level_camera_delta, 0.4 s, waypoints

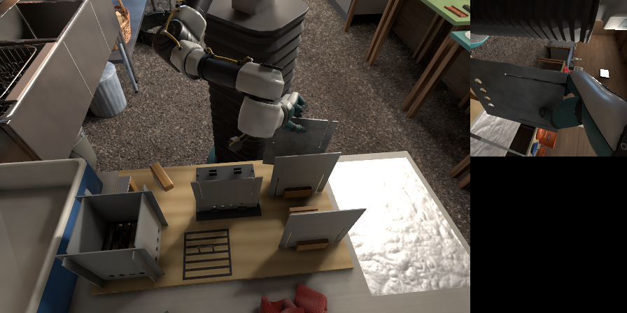R 176 482 489, 76 64 6, -9 0 100, 0, tips 19 39 124, 26 51 126, 7 51 125, -10 43 56, -22 41 51. Base. Camera 710, 0 78 63, 100 0 0

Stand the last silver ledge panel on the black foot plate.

R500499500501500501500t497521491i494489495m499491495r500500500l500500500 B500500500
